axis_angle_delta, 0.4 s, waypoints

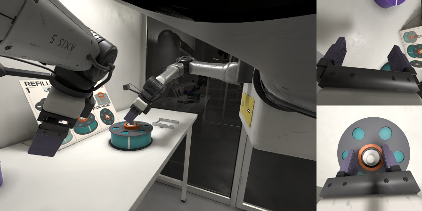R 528 -58 114, 56 20 -80, 34 -94 1, 53. L 465 321 190, 53 11 -84, 68 -65 34, 94. Base. Camera 160 498 304, 38 -90 -19, -92 -39 4

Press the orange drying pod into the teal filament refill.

right position: -3.7 -1.6 8.0; rotation: -0.32 -0.13 -0.94 0.4; gripper: 9.4
left position: 0.0 -0.1 0.1
base: -0.1 0.0 0.0
